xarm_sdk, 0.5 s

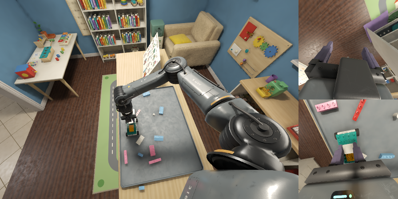R 476 -221 96, 0 0 -100, -73 -69 0, 31. L 207 612 98, 0 0 -100, 0 -100 0, 94. Base. Head -55 58. Camera 200 -56 832, 31 -44 -85, -82 -58 0
right.set_servo_cartesian([476.3, -221.5, 96.4, 179.8, -0.1, -46.6])
right.set_gripper_position(277)
left.set_servo_cartesian([206.9, 611.6, 98.0, -179.9, 0.0, 0.0])
left.set_gripper_position(850)
base.move(0.0, 0.0, 0.0)
head.move(-54.9, 57.7)

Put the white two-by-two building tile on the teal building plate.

right.set_servo_cartesian([476.5, -219.2, 95.5, 180.3, -0.1, -47.1])
right.set_gripper_position(0)
left.set_servo_cartesian([206.6, 610.8, 97.6, -180.0, 0.0, 0.0])
base.move(-0.1, -0.1, 0.0)
